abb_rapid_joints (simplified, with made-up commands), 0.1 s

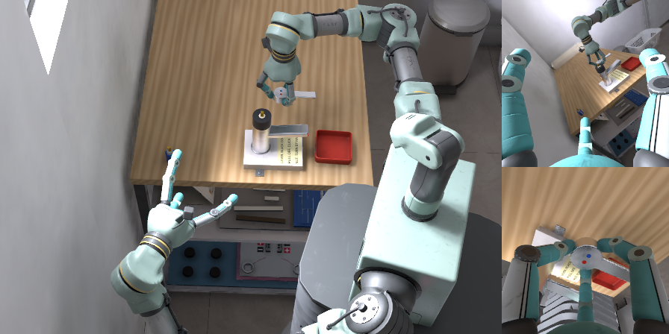R joints 79 75 -73 109 -132 120 -22, 411 -435 114, 0 0 -100, -96 -27 0, 33, tips 0 -23 145, 22 13 146, -21 13 146. L joints 51 25 -17 104 -91 91 -152, 461 41 335, -11 -99 -7, -99 11 -2, 142, tips 0 82 147, 71 -41 147, -71 -41 147. Torso joints 308. Base. Camera 126 766 1535, 17 -55 -82, -95 -31 1
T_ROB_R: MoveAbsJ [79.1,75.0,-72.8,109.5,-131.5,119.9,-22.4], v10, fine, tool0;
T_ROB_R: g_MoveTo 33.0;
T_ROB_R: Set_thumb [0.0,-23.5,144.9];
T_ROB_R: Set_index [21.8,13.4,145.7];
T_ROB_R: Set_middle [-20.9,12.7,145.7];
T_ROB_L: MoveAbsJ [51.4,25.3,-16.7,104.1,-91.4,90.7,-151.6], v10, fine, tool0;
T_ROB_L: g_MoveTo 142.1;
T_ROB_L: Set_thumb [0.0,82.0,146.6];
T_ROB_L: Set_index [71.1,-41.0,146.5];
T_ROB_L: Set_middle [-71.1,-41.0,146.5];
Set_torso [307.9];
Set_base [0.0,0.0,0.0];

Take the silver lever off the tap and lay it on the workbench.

T_ROB_R: MoveAbsJ [70.0,76.1,-73.2,108.1,-130.2,107.8,-18.6], v400, fine, tool0;
T_ROB_R: g_MoveTo 18.4;
T_ROB_R: Set_thumb [0.0,9.7,124.4];
T_ROB_R: Set_index [-20.1,-11.0,111.8];
T_ROB_R: Set_middle [19.9,-10.8,110.8];
Set_base [0.1,0.0,0.0];
